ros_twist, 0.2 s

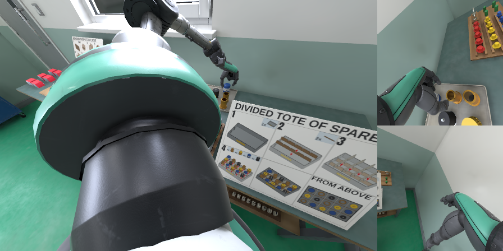R 419 -310 526, 0 0 -100, 100 0 0, 96, tips 15 -12 123, 21 106 124, 4 106 125, -13 107 122, -28 104 102. L 453 608 118, -1 0 -100, -98 20 1, 28, tips 15 -17 124, 15 -76 125, 7 -44 74, -10 -40 66, -22 -39 60. Base. Head 71 48. Camera 64 74 531, 15 63 -76, 94 -33 -8

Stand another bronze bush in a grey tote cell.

right_twist: {linear: {x: 0.000, y: 0.000, z: 0.000}, angular: {x: 0.00, y: 0.00, z: 0.00}}
right_gripper: {position: 0.096}
right_thumb: {thumb_x: 0.000, thumb_y: 0.000, thumb_z: 0.000}
right_index: {index_x: 0.000, index_y: 0.000, index_z: 0.000}
right_middle: {middle_x: 0.000, middle_y: 0.000, middle_z: 0.000}
right_ring: {ring_x: 0.000, ring_y: 0.000, ring_z: 0.000}
right_little: {little_x: 0.000, little_y: 0.000, little_z: 0.000}
left_twist: {linear: {x: 0.003, y: 0.003, z: -0.017}, angular: {x: -0.01, y: -0.01, z: 0.04}}
left_gripper: {position: 0.028}
left_thumb: {thumb_x: 0.000, thumb_y: 0.000, thumb_z: 0.000}
left_index: {index_x: 0.000, index_y: 0.000, index_z: 0.000}
left_middle: {middle_x: 0.000, middle_y: 0.000, middle_z: 0.000}
left_ring: {ring_x: 0.000, ring_y: 0.000, ring_z: 0.000}
left_little: {little_x: 0.000, little_y: 0.000, little_z: 0.000}
cmd_vel: {linear: {x: 0.000, y: 0.000}, angular: {z: 0.00}}
head: {pan: 0.00, tilt: 0.00}
